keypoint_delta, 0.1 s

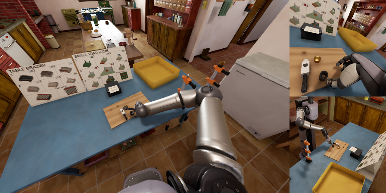R -74 575 388, -42 90 11, 24 0 97, 29, tips 12 10 104, 13 68 105, 5 36 62, -8 33 55. Base. Head -15 49. Camera 658, 0 75 66, 100 0 0

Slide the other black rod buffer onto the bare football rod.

R499504500501500504499500495t500504500i500497500m500500499r500500500 B500500500
